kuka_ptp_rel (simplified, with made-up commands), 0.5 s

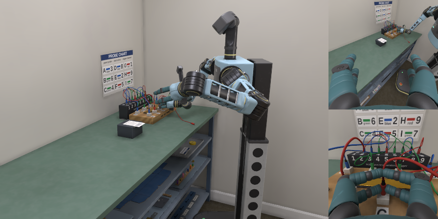R joints 32 85 -90 102 -58 -66 -119, 458 -523 98, 94 -34 -5, -34 -94 1, 0, tips 19 -6 108, 19 5 107, -19 10 108, -19 -10 108. L joints 139 106 -112 82 -37 103 -160, 361 461 392, 31 -86 -40, -94 -34 0, 112, tips 19 66 131, 19 -66 131, -19 -66 131, -19 66 131. Torso joints 771. Base. Camera 377 1643 685, 1 -96 -28, -100 -1 0

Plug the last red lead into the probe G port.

R: PTP_REL {A1 -0.02, A2 0.08, A3 0.03, A4 0.13, A5 0.01, A6 -0.04, A7 -0.06}
R: SET_thumb({thumb_x 0.0, thumb_y -9.3, thumb_z 4.6})
R: SET_index({index_x 0.0, index_y 11.8, index_z 8.1})
R: SET_middle({middle_x 0.0, middle_y 9.7, middle_z 6.7})
R: SET_ring({ring_x 0.0, ring_y -9.8, ring_z 6.8})
L: PTP_REL {A1 -0.01, A2 0.06, A3 -0.01, A4 -0.03, A5 -0.02, A6 0.04, A7 -0.08}
